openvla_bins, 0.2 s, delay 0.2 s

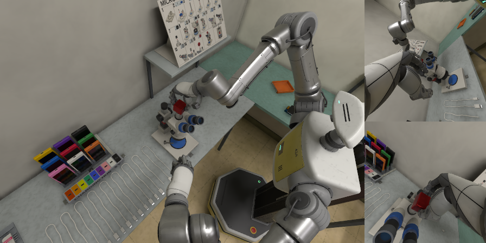R -9 -71 806, -11 52 85, -78 -57 26, 41, tips 14 21 134, 26 78 135, 7 79 135, -11 47 60. L -16 182 666, -27 3 96, -39 91 -14, 48, tips 13 -19 134, 25 -83 135, 7 -83 135, -11 -44 71. Base. Camera 995, 7 -55 -83

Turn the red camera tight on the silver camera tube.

127 128 128 126 143 154 104 128 122 129 128 131 129 128 132 129 128 128 128 128 128 128 128 128 128 117 128 128 128 128 128 128 128 128 128 128 128 128 128 128 128
